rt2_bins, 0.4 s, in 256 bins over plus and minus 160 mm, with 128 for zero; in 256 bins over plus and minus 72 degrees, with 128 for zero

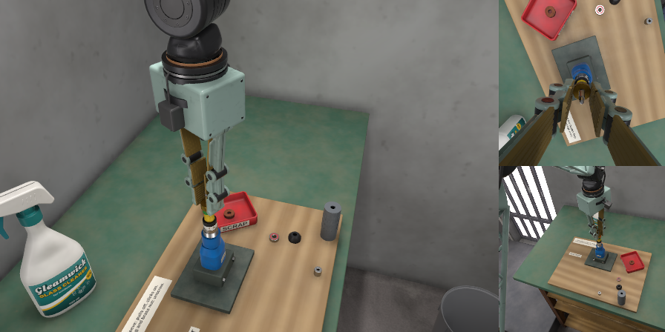R 795 -19 247, 0 0 -100, -90 43 0, 26. Camera 555 454 727, 25 -74 -62, -95 -32 0

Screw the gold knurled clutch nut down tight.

0 128 128 128 128 128 66 222
